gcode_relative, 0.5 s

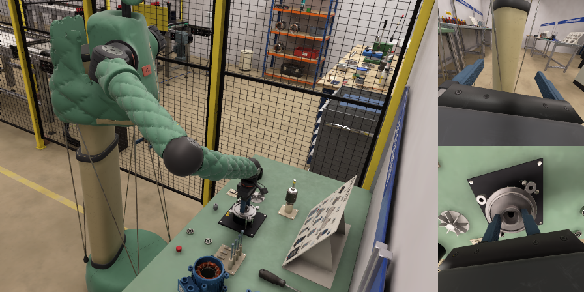R 656 -212 76, 0 0 -100, -34 -94 0, 44. L -27 354 -4, -38 -92 4, -92 37 -10, 110. Base. Camera 656 -1449 1036, -10 88 -47, 99 15 7

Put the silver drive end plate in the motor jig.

T1 G91 G1 X-0.6 Y-0.3 Z-4.0 A-0.1 B0.1 C0.0 S58.6
